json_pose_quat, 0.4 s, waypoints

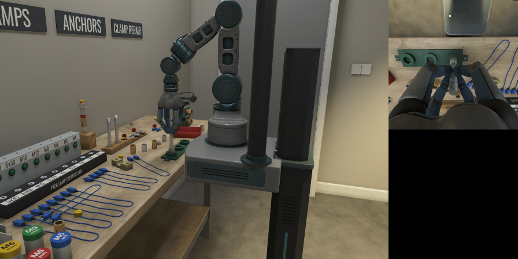R 323 -133 121, 0 0 -100, 71 70 0, 10, tips 0 -14 157, 15 0 157, 0 15 157, -14 0 157. Base. Camera -146 1024 452, 29 -92 -26, -95 -31 1
{"arm": {"position": [0.323, -0.133, 0.121], "rotation": [0.001, -0.385, -0.923, 0.002], "gripper": 0.010, "thumb": [0.000, -0.014, 0.157], "index": [0.015, 0.000, 0.157], "middle": [0.000, 0.015, 0.157], "ring": [-0.014, 0.000, 0.157]}, "base": [0.000, 0.000, 0.000]}

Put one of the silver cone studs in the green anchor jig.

{"arm": {"position": [0.323, -0.133, 0.108], "rotation": [0.000, -0.381, -0.924, 0.001], "gripper": 0.000, "thumb": [0.000, 0.000, 0.149], "index": [-0.006, 0.000, 0.144], "middle": [0.000, -0.007, 0.144], "ring": [0.007, 0.000, 0.144]}}
